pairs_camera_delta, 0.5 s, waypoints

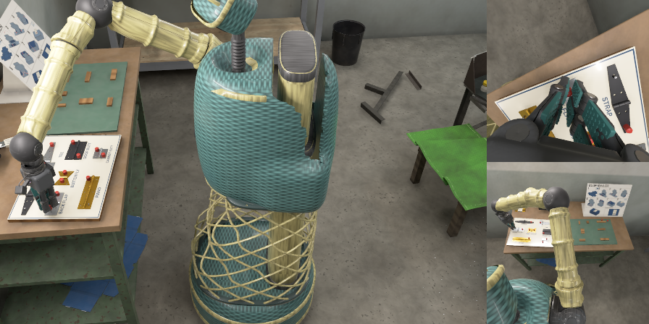R -611 130 1573, 0 74 67, -79 -41 46, 8. Base. Camera 1208, 0 -74 -67

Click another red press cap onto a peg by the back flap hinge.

position x=+0 y=-1 z=+1 grip=-4 | base forward=+0 left=+0 turn_left=+0.0
